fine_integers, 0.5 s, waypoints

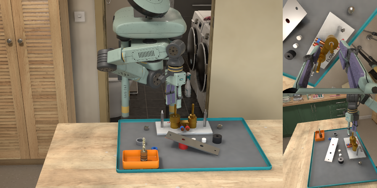R 633 89 145, 0 1 -100, -85 -53 0, 46. Base. Camera 2307 -104 879, -92 2 -38, 3 100 0
63312,8858,14524,-27473,15142,60,4625,0,0,0

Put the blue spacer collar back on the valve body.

70181,5075,14804,-31392,362,17,4218,5,-6,0
